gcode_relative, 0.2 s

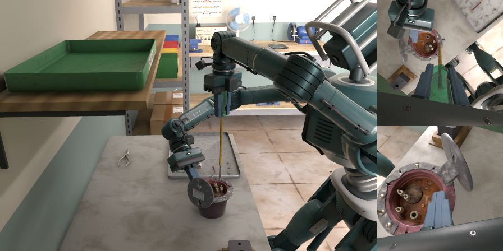R 494 39 100, -37 62 -69, 80 59 10, 0. L 418 -16 331, 0 -1 -100, -83 -56 0, 23. Base. Camera 568 956 703, -5 -92 -39, -100 5 -1

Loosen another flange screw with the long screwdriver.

T2 G91 G1 X-0.4 Y-0.7 Z0.0 A0.1 B0.0 C24.4 S0.3
